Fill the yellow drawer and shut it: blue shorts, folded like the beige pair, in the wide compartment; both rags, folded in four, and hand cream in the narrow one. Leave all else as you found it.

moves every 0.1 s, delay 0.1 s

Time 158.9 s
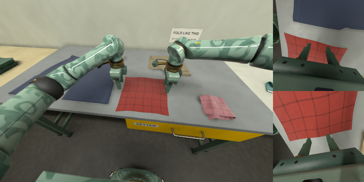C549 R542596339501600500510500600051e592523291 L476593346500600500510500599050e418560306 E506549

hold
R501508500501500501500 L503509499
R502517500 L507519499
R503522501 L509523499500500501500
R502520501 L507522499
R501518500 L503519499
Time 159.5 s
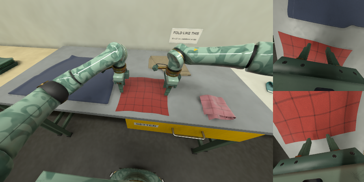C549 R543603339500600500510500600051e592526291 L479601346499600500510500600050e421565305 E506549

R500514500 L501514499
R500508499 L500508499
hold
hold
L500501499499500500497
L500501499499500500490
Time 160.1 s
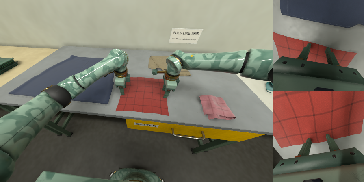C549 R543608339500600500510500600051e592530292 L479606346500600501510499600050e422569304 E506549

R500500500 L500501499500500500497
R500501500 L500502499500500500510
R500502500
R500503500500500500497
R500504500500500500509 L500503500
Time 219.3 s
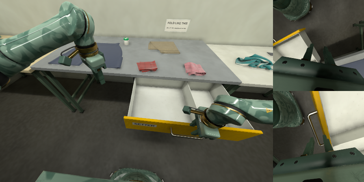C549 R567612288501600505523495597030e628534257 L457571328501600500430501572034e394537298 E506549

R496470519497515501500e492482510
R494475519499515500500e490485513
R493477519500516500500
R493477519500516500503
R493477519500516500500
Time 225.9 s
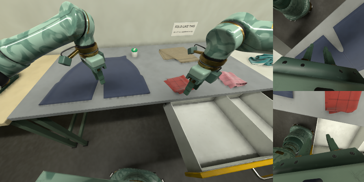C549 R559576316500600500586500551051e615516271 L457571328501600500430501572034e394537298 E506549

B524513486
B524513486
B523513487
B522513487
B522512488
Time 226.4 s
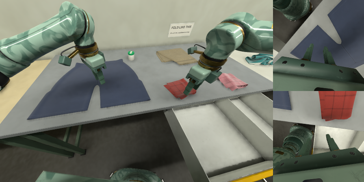C549 R559576316500600500586500551051e615516271 L457571328501600500430501572034e394537298 E506549

B521512488
B519511489
B518510490
B517509490
B516509491
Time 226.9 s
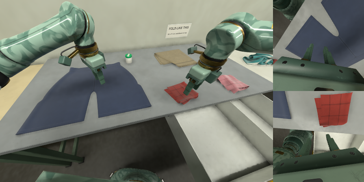C549 R559576316500600500586500551051e615516271 L457571328501600500430501572034e394537298 E506549

B514508492
B512507493
B511506494
B510505495
B508505495
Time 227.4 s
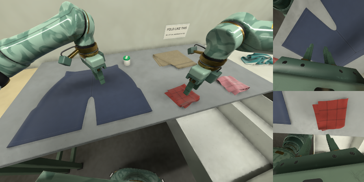C549 R559576316500600500586500551051e615516271 L457571328501600500430501572034e394537299 E506549

B506504496
B504502498
hold
hold
hold
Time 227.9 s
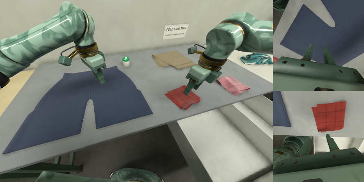C549 R559576316500600500586500551051e615516271 L457571328501600500430501572034e394537298 E506549

hold
hold
E502500
E514500
E530500
E537500
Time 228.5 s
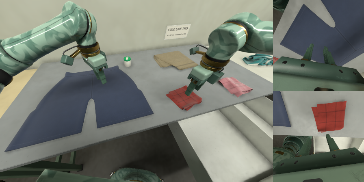C549 R561576314500600500587500549051e616516268 L460571330501600500432501574034e396537302 E507549

E529500
hold
hold
hold
hold
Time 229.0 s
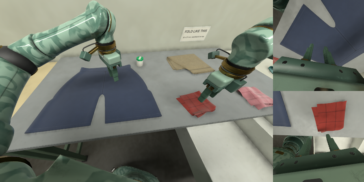C549 R571576306500600500593500538051e619516253 L472571333501600500442501581034e406537313 E514549

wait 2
R493501500500501500500 L502502509500506502503
R487502500499502500500 L503504520500513504504
R484503501498502500500 L504505525500515505500e517497507
R484503501498502500500 L504505524500515505500e518494507
R484503500499502499500 L504504523500515505500e518498506
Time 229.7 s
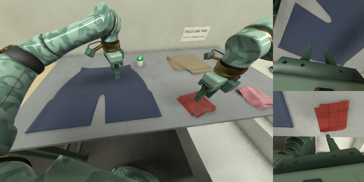C549 R566577307500600499593500536051e617516257 L474572341496600499455499589038e411537315 E514549

R484503500499502499500 L504505524500515505504e519500506
R484503501499502500500 L504505524501515505500e520499506
R485503501499503500500 L504504525501515504500e519499505
R485503501499503500500 L504504525501515504500e520501505
R484503500499502500500 L503505524501515505503e521503504
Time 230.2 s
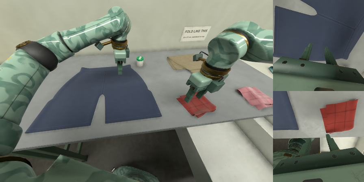C549 R558579307502600496595500532051e612516263 L476575354487599501481496598042e421536319 E514549

R484503501499502500500 L504505524501515505500e522505504
R484502501499502500500 L504504524501516505500e523505503
R484503500498502500500 L504505524500516505500
R484503500499502500500 L504504525500515504504
R485503500499502500500 L504505525501515505500
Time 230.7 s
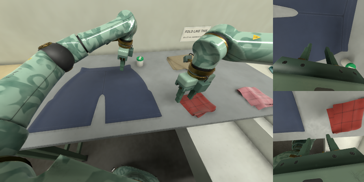C549 R549581308502600494596500528051e606517269 L479577368479598506511496599045e434539321 E514549

R485502501499503500500 L504505525501515505500
R484503501499503500500 L504505524501515505500
R484503501499502500500 L504505524501515505503
R484502501499502500500 L505505524501516505500
R485503500499502500500 L505505523501516505500
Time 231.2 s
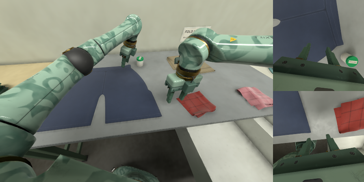C549 R541582309502600491597500523051e600519275 L481580382473595512537499593052e451541320 E514549

R488506499 L504506519503515504500
R491509498 L504508514505515504500
R492510498 L504510512505515503500
R492510499 L504510511505515503500
R493510499 L504509511505514503500
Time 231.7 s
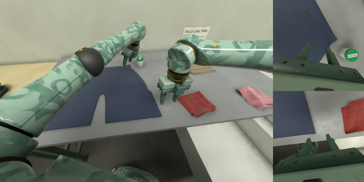C549 R534586309502599490598500521051e595521278 L484584391470592525562499579052e459541318 E514549

R493510498 L503509511505514504500
R492509498 L504510510505514504500
R492510498 L504510510505514503500
R492510498 L504509510505515503500
R492510498 L504509510504515503500
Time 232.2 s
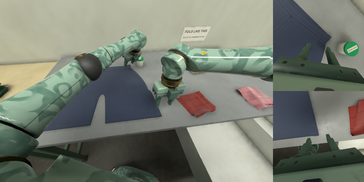C549 R530592308502599490598500522051e592525281 L486590397472587540581498559052e455546319 E514549

R493509498 L504509510504514503500
R493509498 L504509509504513503500
L503506505503508502500
R498501500
R500500500500500500500
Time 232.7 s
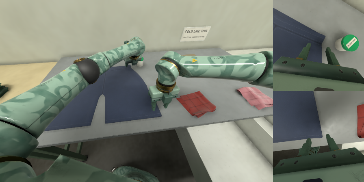C549 R527597307502599490598500521051e590528283 L488595402478583552592500539052e452550319 E514549

R500500499
R500500499 L500500500
R500505499 L500504501
R500511500 L500509502
R501514500 L501512502
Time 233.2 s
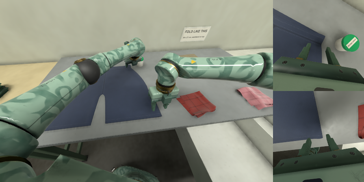C549 R527599308502599490598500521051e590529283 L488596402478583552592500539052e453551319 E514549

R501515499 L501513502
R500516499 L501513501
R500516500 L500513499
R500510500 L500508499
hold
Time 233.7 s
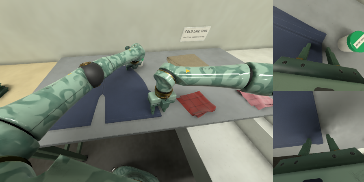C549 R527607308502599490598500521051e589534283 L489603403478583552592500539052e456553317 E514549

hold
hold
L499500500
R500501500 L499502500
R500503499 L500504499
R500504499 L500504499
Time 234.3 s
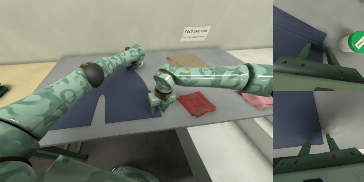C549 R527608308502599490598500521051e589534284 L489604403478583552592500539051e456554317 E514549

R500503500 L500506499
R500504500
hold
hold
R499504499500500499491 L499505499500500499490
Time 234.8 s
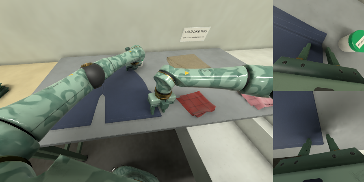C548 R527609308501600490598501521051e589535284 L489604404478582553592500539051e457554318 E514549

R497503499 L497505498
R497503499500500498489 L496505498499500499483
R496503499 L496505498
R496504499499500499490 L496505499499500499490
R495504498 L495505498
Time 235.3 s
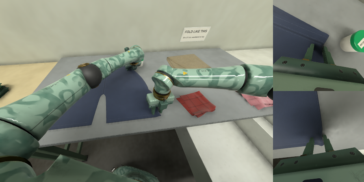C548 R525608308502600491598500522021e588535285 L487604403477582553592501538022e454555318 E514549

R496503498499500500490 L496505498500500499490
R495503498 L495505498
R495504498500500499494 L495505499499500499495
R495504498500500499494 L494505498499500499495
R496504498 L495505499
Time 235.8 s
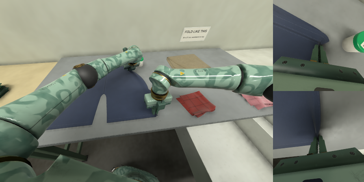C548 R523608307502600491598500521006e586535285 L485604402479582553592499538004e449556319 E514549

hold
R499503499
R499503499499500500490 L498506500
hold
hold
L497506499498499501500
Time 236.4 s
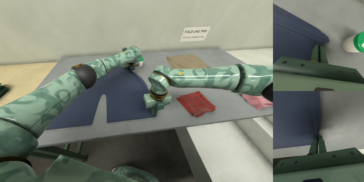C548 R522608307502600491598500521005e585535286 L485604402479582553593499538004e447556319 E514549

R499501499 L497504499
R498491499499499499500 L497497500
R497479499 L497489500499500499500
R495473498500500498500 L496483499
R495475497 L497482499500500499500
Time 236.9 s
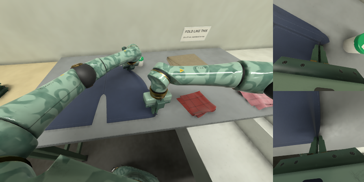C549 R522604306503599490598499522005e585532285 L484602401479583552592500539004e447555318 E514549

R495477498500500498500 L497484500500500498500
R495477499500500498500 L497485500
R492475498500500498500 L494483499500501499500
R489473497500500498500 L493481498500501498500
R488472497500501498500 L492480499501501498500
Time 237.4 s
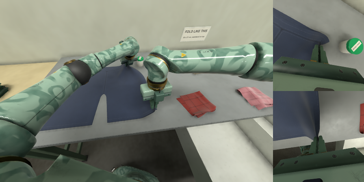C549 R519591306506599490598496521005e581523285 L482593401481584552593497538004e442552319 E514549

R488472497500501498500 L492481499501501498500
R488475497500500498500 L491483499500501498500
R486477497500500498500 L491485498500501499500
R485479497 L490485499501501499500
R485479497500500498500 L491485499501502498500
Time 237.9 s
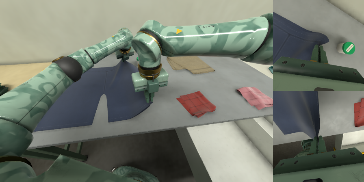C549 R512576305510599491598493520005e573514285 L477584400485584553593494536004e435549320 E514549

R486479496500500498500 L490486498500502498500
R485479497 L489486498500501498500
R483480497500501499500 L489486498501502498500
R480481496500501498500 L487486498501502499500
R478481495 L485487498500502499500
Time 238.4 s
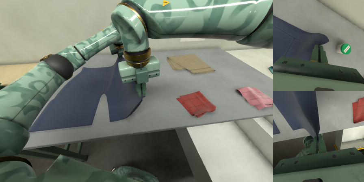C549 R503565304512599491598490520005e564507284 L472576399490584554594490533004e427547319 E514549

R478481495501500498500 L486487498500502498500
R479481496501500498500 L486487497501502498500
R480482496500501498500 L487488497501502499500
R488489497 L492492499
hold
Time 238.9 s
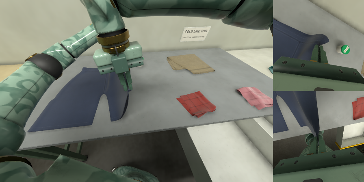C549 R492555302516598491597486518005e550500281 L464570398494583555595488529004e419545318 E514549

L501499500
hold
hold
hold
R500499499
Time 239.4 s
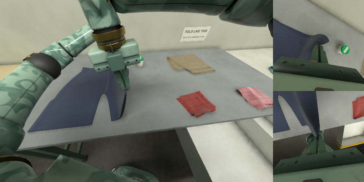C549 R491554302516598491597486518005e549500281 L463569398494583555595488529004e418545318 E514549

hold
hold
hold
R500500499
hold
hold
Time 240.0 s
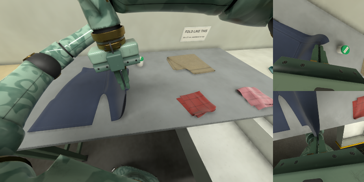C549 R490554302516598491597486518005e549500281 L463569398494583555595488529004e418545318 E514549

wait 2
B500501499
B498505498
B495509496
L498499499 B493514494
B491519492
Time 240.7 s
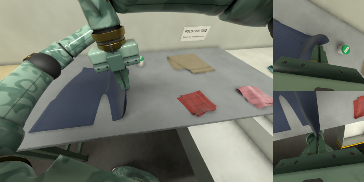C549 R490554302516598491597486518005e550500281 L463569398494583555595488529004e419545318 E514549

B488524490
B486528488
B484532486
B483536485
B482539483
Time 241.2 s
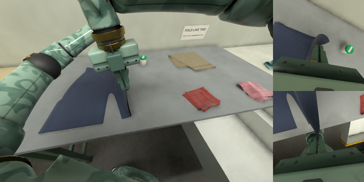C549 R490554302516598491597486518005e551500282 L463569398494583555595488529004e419545318 E514549

B480541482
B479543482
B479544481
B478545480
B478546480
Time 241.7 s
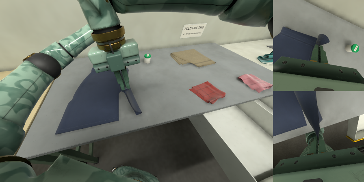C549 R491554302516598491597486518005e551500282 L463569398494583555595488529004e420545318 E514549

B478546480
B478545481
B479543482
B480541482
B481539483
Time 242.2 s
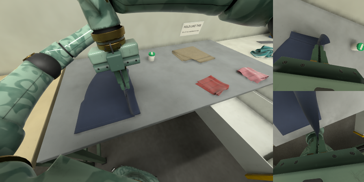C549 R491554302516598491597486518005e551500282 L463569398494583555595488529004e420545318 E514549

B483536484
B484533486
B486529488
B488524490
B490520492
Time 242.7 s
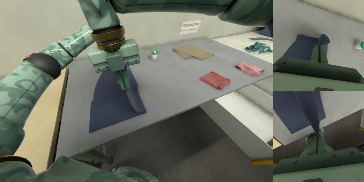C549 R491554302516598491597486518005e551500281 L463569398494583555595488529004e420545318 E514549

B493515493
B495510495
B497505498
hold
hold
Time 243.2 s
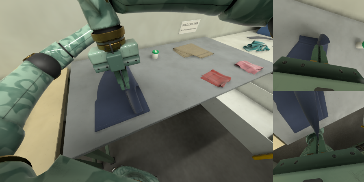C549 R491554302516598491597486518005e549500281 L463569398494583555595488529004e419545318 E514549

hold
hold
hold
hold
hold
